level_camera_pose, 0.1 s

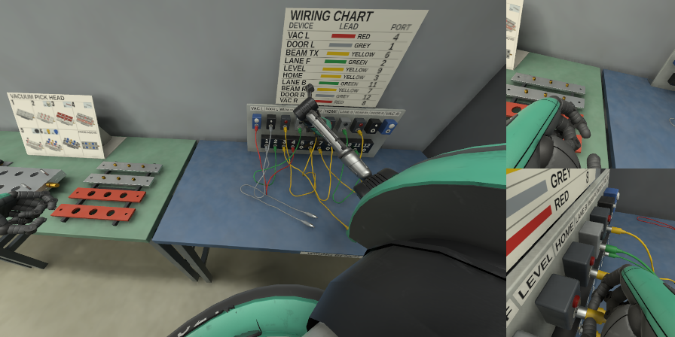R 275 423 637, -2 84 55, 99 8 -8, 2, tips 17 34 106, 19 57 108, 7 45 62, -10 43 56, -22 41 51. L -477 372 202, 75 65 15, 24 -5 -97, 11, tips 18 -28 106, 17 -65 108, 6 -43 74, -10 -40 66, -21 -39 60. Base. Head -28 45. Camera 596, 1 72 70, 100 -1 0
R569606409498584555599508492002t500500500i500500500m500500500r500500500l500500500 L381593301575565515524495403011t500500500i500500500m500500500r500500500l500500500 B500500500 E500500

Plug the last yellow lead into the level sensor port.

R569605411497584555599508492000t502514492i503483489l501499501 L381593301575565515524495403012t500501501r500500499 E501500
